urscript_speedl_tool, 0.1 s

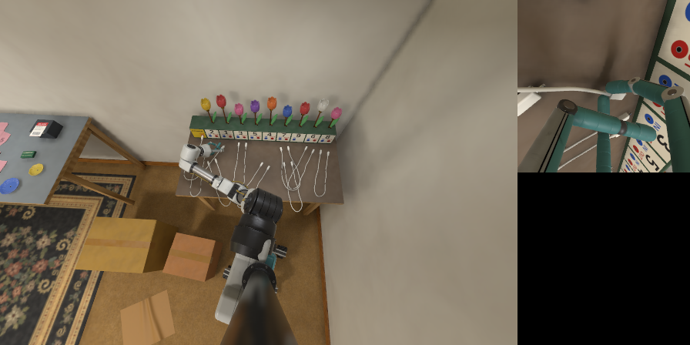R -263 1120 664, 40 76 50, 47 -64 60, 36, tips 0 53 154, 9 4 198, -8 5 198. Base. Head -72 66. Camera 1991, 0 92 40, 100 0 0

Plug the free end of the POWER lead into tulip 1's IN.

speedl(in_tool([-0.001, 0.045, -0.003, 0.03, 0.34, -0.43]), a=5)
rq_move(225)
set_thumb([0.000, 0.000, 0.000])
set_index([0.000, 0.000, 0.000])
set_middle([0.000, 0.000, 0.000])
set_base([0.000, 0.000, 0.00])
set_head([0.00, 0.00])
